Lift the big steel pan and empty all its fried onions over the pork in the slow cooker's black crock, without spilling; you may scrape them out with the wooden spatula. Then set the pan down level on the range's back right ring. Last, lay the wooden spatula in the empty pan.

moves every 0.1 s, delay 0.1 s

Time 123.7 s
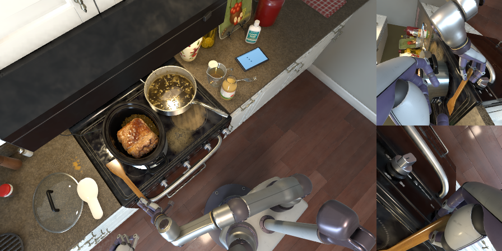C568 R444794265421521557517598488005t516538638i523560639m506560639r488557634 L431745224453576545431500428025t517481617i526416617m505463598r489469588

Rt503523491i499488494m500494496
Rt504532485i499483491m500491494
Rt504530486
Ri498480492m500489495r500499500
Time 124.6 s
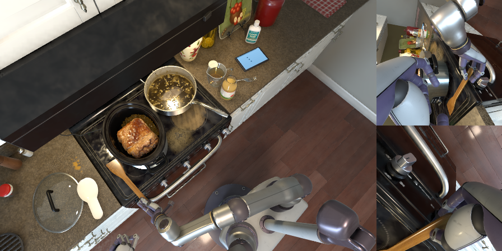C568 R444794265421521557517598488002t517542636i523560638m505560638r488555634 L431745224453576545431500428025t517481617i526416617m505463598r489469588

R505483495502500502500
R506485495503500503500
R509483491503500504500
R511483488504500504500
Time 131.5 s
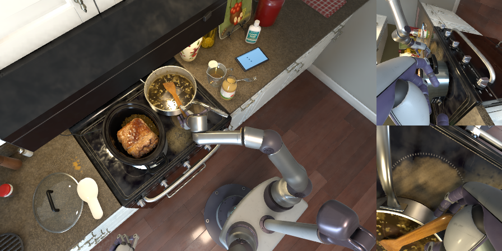C568 R494771375452537579515593466052t517517636i526586638m505585638r485585634 L431745224453576545431500428025t517481617i526416617m506463598r489469588

hold
hold
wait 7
R501500499
R506496492
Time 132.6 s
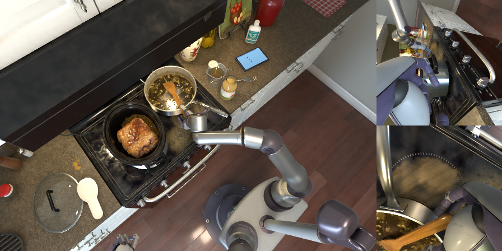C568 R495771375452537580515593466056t517515636i526587638m506588638r485588634 L431745224453576545431500428025t517481617i526416617m506463598r489469588

R511492484
R512490480
R512490480
R513490480
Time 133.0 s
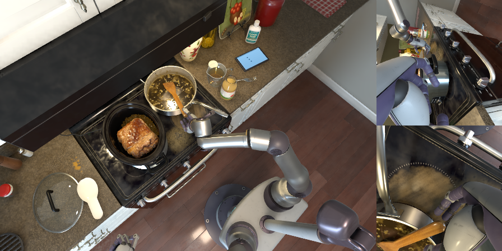C568 R499767367452537580515593466056t517515636i526587638m505588638r485588634 L431745224453576545431500428025t517481617i526416617m506463598r489469588

R514489480
R515486479
R516483478
R519478477
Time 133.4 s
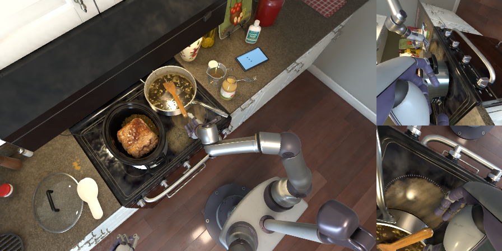C568 R506761358452537580515593466056t517515636i526587638m505588638r485588634 L431745224453576545431500428025t517481617i526416617m506463598r489469588

R521474476
R523471476
R523469476
R523468476
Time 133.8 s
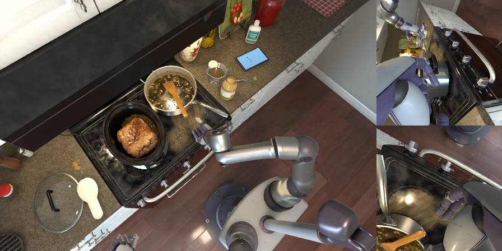C568 R516749347452537579515593466056t517515636i526587638m506588638r485588634 L431745224453576545431500428025t517481617i526416617m505463598r489469588

R524468475
R524468475
R522470477
R513481486
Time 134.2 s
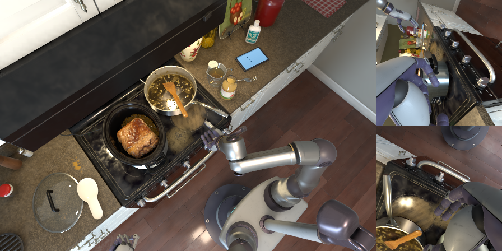C568 R526735336452537579515593466056t517515636i526587638m506588638r485588634 L431745224453576545431500428025t517481617i526416617m506463598r489469588

hold
R500500500
hold
hold
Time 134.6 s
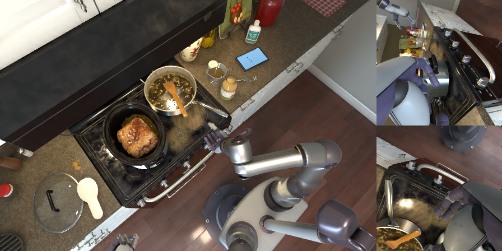C568 R527733335452537580515593466056t517515636i526587638m505588638r485588634 L431745224453576545431500428025t517481617i526416617m506463598r489469588

hold
hold
hold
hold
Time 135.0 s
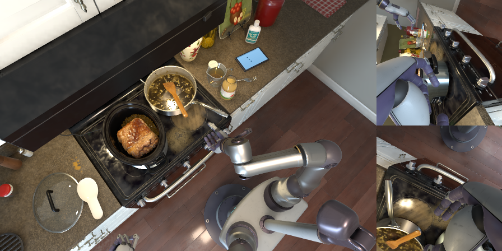C568 R527733335452537580515593466056t517515636i526587638m506588638r485588634 L431745224453576545431500428025t517481617i526416617m506463598r489469588

hold
hold
hold
hold
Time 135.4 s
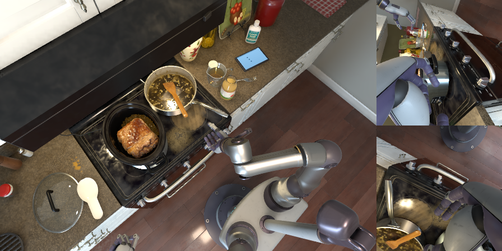C568 R527733335452537580515593466056t517515636i526587638m506588638r485588634 L431745224453576545431500428025t517481617i526416617m505463598r489469588

done
